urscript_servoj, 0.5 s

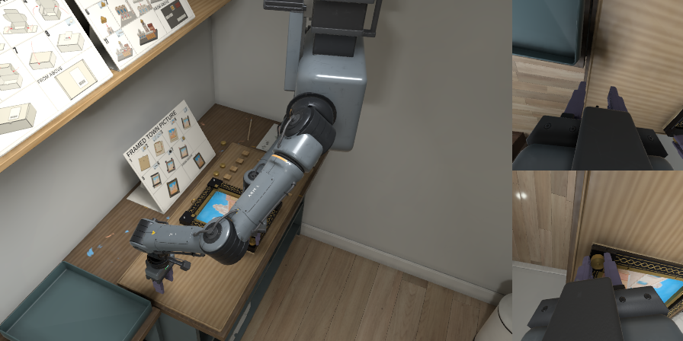R joints 5 -1 -65 80 -33 -82 1, 195 114 67, 0 0 -100, 99 13 0, 25. L joints 43 48 -70 73 -64 -23 87, 451 364 104, 0 0 -100, -30 -95 0, 42. Torso joints 644. Base. Camera 62 1143 1370, 9 -73 -68, -99 -14 2
servoj([0.0950, -0.0160, -1.1415, 1.3978, -0.5763, -1.4272, 0.0115]) # right
rq_move(188) # right
servoj([0.7522, 0.8353, -1.2268, 1.2810, -1.1104, -0.3995, 1.5225]) # left
rq_move(141) # left
set_torso([0.644])
set_base([0.000, 0.000, 0.0000])

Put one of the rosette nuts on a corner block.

servoj([0.1061, -0.0160, -1.1575, 1.3735, -0.5644, -1.4033, 0.0138]) # right
rq_move(255) # right
set_base([0.000, 0.000, -0.0003])
